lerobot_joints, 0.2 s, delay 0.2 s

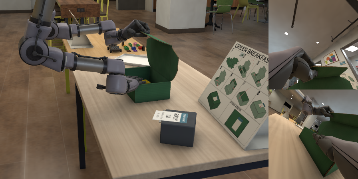R joints -26 -2 103 66 -50 -81, 305 -79 816, 26 40 -88, 61 63 47, 29, tips 56 104 75, 30 143 97, 5 154 102, -20 145 98, -44 122 86. L joints -7 10 100 125 -52 -80, 455 70 1064, 40 -89 -22, -43 3 -90, 0, tips 15 -37 124, 21 -50 125, 5 -52 125, -12 -43 55, -28 -40 51. Torso joints 591. Base. Camera -159 -1308 1345, 35 87 -35, 93 -37 1
{"right_j1.pos": -25.7, "right_j2.pos": -2.4, "right_j3.pos": 103.0, "right_j4.pos": 65.9, "right_j5.pos": -49.7, "right_j6.pos": -80.5, "right_grip.pos": 31, "right_thumb_x.pos": 55.7, "right_thumb_y.pos": 103.6, "right_thumb_z.pos": 74.6, "right_index_x.pos": 30.2, "right_index_y.pos": 142.7, "right_index_z.pos": 97.3, "right_middle_x.pos": 5.0, "right_middle_y.pos": 153.5, "right_middle_z.pos": 102.0, "right_ring_x.pos": -20.1, "right_ring_y.pos": 144.5, "right_ring_z.pos": 97.7, "right_little_x.pos": -44.2, "right_little_y.pos": 121.9, "right_little_z.pos": 86.0, "left_j1.pos": -6.6, "left_j2.pos": 10.4, "left_j3.pos": 100.3, "left_j4.pos": 125.4, "left_j5.pos": -51.8, "left_j6.pos": -79.8, "left_grip.pos": 0, "left_thumb_x.pos": 14.6, "left_thumb_y.pos": -37.3, "left_thumb_z.pos": 124.4, "left_index_x.pos": 20.6, "left_index_y.pos": -50.0, "left_index_z.pos": 125.5, "left_middle_x.pos": 5.0, "left_middle_y.pos": -51.8, "left_middle_z.pos": 124.7, "left_ring_x.pos": -11.8, "left_ring_y.pos": -43.0, "left_ring_z.pos": 55.3, "left_little_x.pos": -27.7, "left_little_y.pos": -40.1, "left_little_z.pos": 50.8, "t1.pos": 590.8, "forward.pos": 0.0, "left.pos": 0.0, "turn_left.pos": 0.0}

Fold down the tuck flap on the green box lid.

{"right_j1.pos": -24.8, "right_j2.pos": -1.5, "right_j3.pos": 100.2, "right_j4.pos": 68.3, "right_j5.pos": -50.2, "right_j6.pos": -79.8, "right_grip.pos": 30, "right_thumb_x.pos": 55.5, "right_thumb_y.pos": 103.7, "right_thumb_z.pos": 74.6, "right_index_x.pos": 30.3, "right_index_y.pos": 142.2, "right_index_z.pos": 98.6, "right_middle_x.pos": 5.0, "right_middle_y.pos": 152.7, "right_middle_z.pos": 102.6, "right_ring_x.pos": -19.8, "right_ring_y.pos": 143.9, "right_ring_z.pos": 98.0, "right_little_x.pos": -42.9, "right_little_y.pos": 120.5, "right_little_z.pos": 87.2, "left_j1.pos": -7.0, "left_j2.pos": 10.6, "left_j3.pos": 101.2, "left_j4.pos": 125.2, "left_j5.pos": -51.1, "left_j6.pos": -78.8, "left_grip.pos": 1, "left_thumb_x.pos": 14.5, "left_thumb_y.pos": -35.1, "left_thumb_z.pos": 124.8, "left_index_x.pos": 20.7, "left_index_y.pos": -51.3, "left_index_z.pos": 125.6, "left_middle_x.pos": 5.0, "left_middle_y.pos": -54.4, "left_middle_z.pos": 124.9, "left_ring_x.pos": -11.6, "left_ring_y.pos": -42.6, "left_ring_z.pos": 55.7, "left_little_x.pos": -27.5, "left_little_y.pos": -40.1, "left_little_z.pos": 50.8, "t1.pos": 589.8, "forward.pos": 0.0, "left.pos": 0.0, "turn_left.pos": 0.0}
